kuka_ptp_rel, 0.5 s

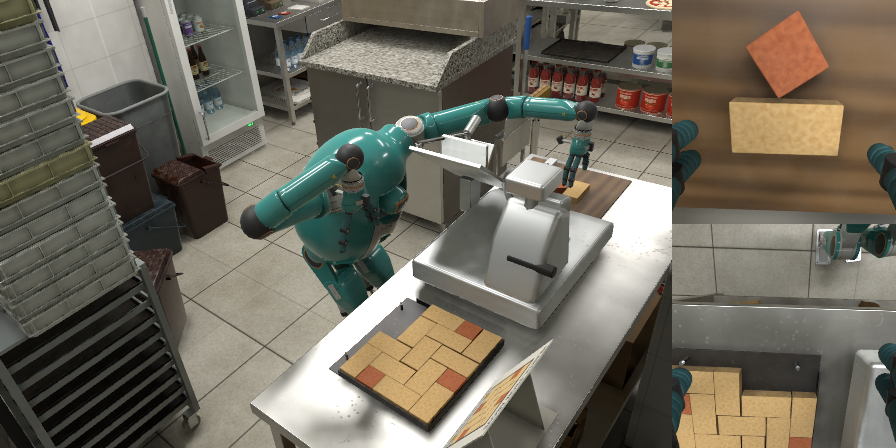R joints 134 118 -66 128 131 -115 -40, 271 -359 262, 0 0 -100, 0 100 0, 126, tips 0 -75 146, 12 74 147, -12 74 147. L joints 103 74 -70 53 -84 96 86, 602 477 92, -1 -1 -100, 11 99 -2, 119, tips 0 69 146, 12 -68 147, -12 -67 147. Torso joints 404. Base. Camera 1100 -1392 1190, -55 62 -56, 80 59 -12

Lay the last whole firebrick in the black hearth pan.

R: PTP_REL {A1 -0.04, A2 -0.07, A3 -0.03, A4 -0.06, A5 -0.05, A6 0.02, A7 -0.02}
L: PTP_REL {A1 -1.20, A2 -0.82, A3 -0.13, A4 -0.77, A5 -0.06, A6 -1.40, A7 0.14}
